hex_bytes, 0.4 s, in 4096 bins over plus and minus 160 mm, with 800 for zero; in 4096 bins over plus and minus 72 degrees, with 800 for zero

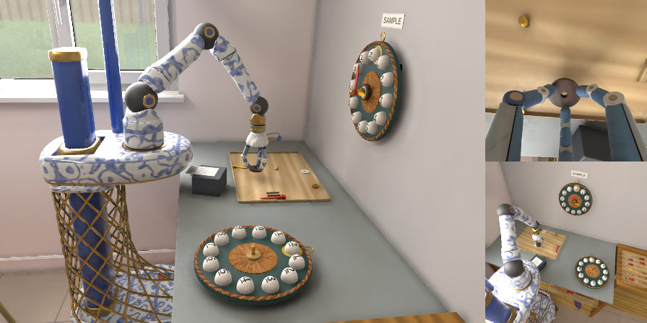R 75 600 1419, 0 100 1, -32 1 -95, 39, tips 0 -28 146, 22 14 146, -25 13 146. Base. Camera 660, 1 38 92, 100 -3 0

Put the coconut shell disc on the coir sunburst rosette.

949C57748800800800D518008287E77CA7E37D98357DC7E1800800800
